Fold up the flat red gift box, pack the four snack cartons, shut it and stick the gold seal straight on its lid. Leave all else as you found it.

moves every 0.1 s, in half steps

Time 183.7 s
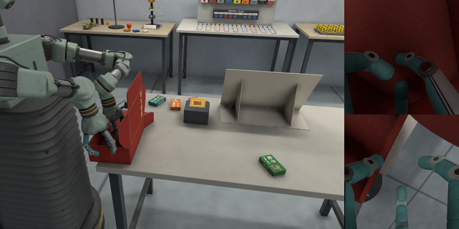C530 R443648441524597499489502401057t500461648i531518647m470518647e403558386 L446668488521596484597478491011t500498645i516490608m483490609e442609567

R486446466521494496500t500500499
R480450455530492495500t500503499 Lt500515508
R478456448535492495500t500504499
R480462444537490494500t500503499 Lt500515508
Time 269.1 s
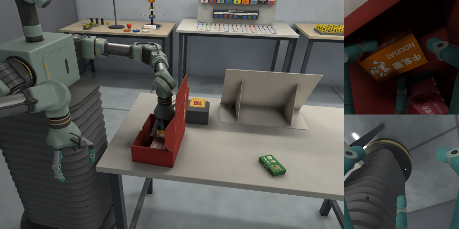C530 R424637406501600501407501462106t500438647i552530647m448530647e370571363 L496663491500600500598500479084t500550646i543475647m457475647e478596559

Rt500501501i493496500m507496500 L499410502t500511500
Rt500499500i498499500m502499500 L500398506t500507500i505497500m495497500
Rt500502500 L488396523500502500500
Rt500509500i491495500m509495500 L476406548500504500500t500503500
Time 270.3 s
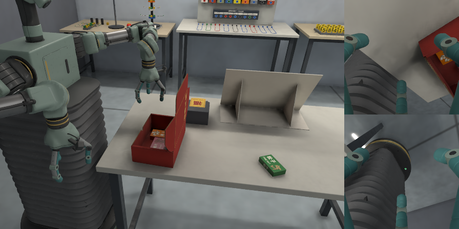C530 R423637406500600500407500463099t500442647i550529647m450529647e369572362 L476638531501600500594499466101t500558647i550471647m449471646e469579599

L434488628502510501500
L437488621501510503500
L456492586501508503500
L474496546
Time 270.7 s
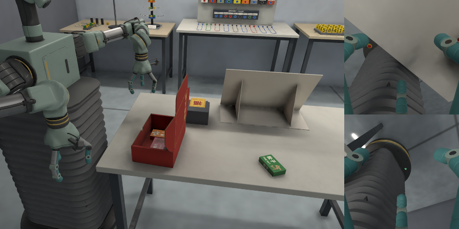C530 R423637407500600500407500463100t500442647i550529647m450529647e369572362 L467637550500600500592500461101t500558647i550471647m449471646e456578618

hold
hold
hold
hold
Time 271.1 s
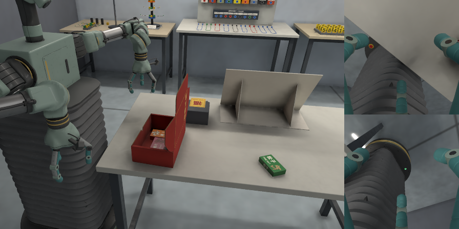C530 R423637406500600500407500463100t500442647i550529647m450529647e369572362 L467637550500600500592500460101t500558647i550471647m449471646e454579619

hold
hold
R496496498
R496496498
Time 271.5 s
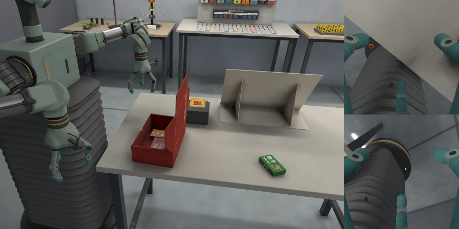C530 R423637406500600500407500463100t500442647i550529647m450529647e369572362 L467637550500600500592500460101t500558647i550471647m449471646e454578619

hold
hold
hold
B500498502
B498492508
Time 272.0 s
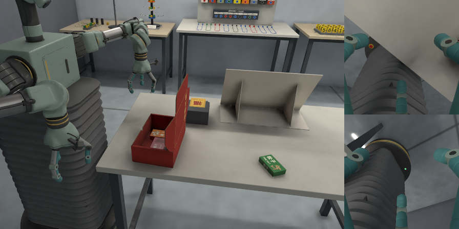C530 R423637406500600500407500463100t500442647i550529647m450529647e368572362 L467637550500600500592500460101t500558647i550471647m449471646e454578619

B496482518
B494472528
B493463537
B492455544
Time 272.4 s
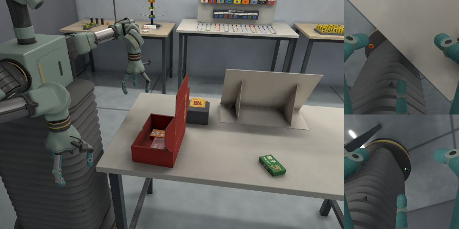C530 R426637402500600500410500456100t500442647i550529647m450529647e374573353 L459637549500600500594500467101t500558647i550471647m449471646e442578616

B491447552
B490441559
B490436564
B490432568
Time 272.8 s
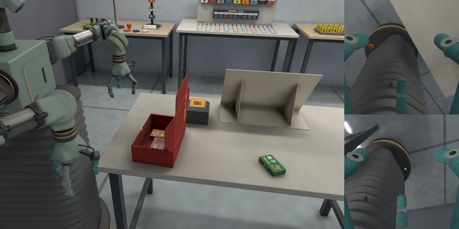C530 R435637389500600500420500440100t500442647i550529647m450529647e391572335 L440637540500600500599500485101t500558647i550471647m449471646e415579605

B489429571
B489427572
B489427572
B489429570
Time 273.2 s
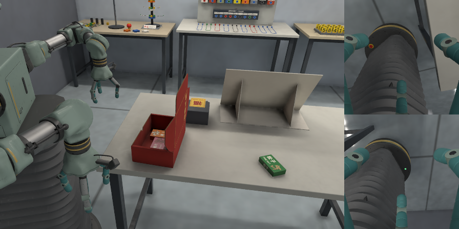C530 R447637377500600500434500425100t500442647i550529647m450529647e415572316 L422637526500600500600500506101t500558647i550471647m449471646e384579585

B489432568
B490437563
B491442558
B491449551
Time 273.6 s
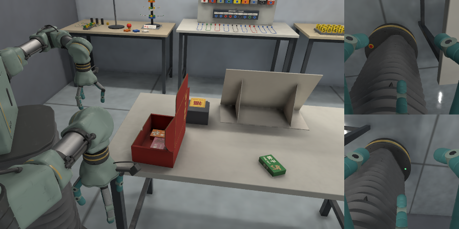C530 R460637369500600500448500415100t500442647i550529647m450529647e440572303 L409637511500600500597500523101t500558647i550471647m449471646e360579562

B492456544
B494465535
L497498503 B495474526
B496483517
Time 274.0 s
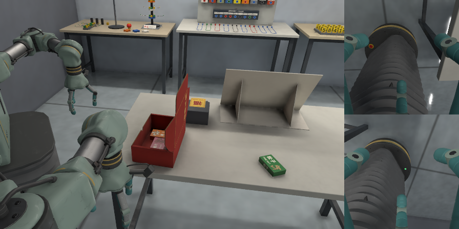C530 R467637366500600500456500410100t500442647i550529647m450529647e455572298 L403637503500600500595500532101t500558647i550471647m449471646e348579547

B498492508
B501493508
B504487516
B507475530
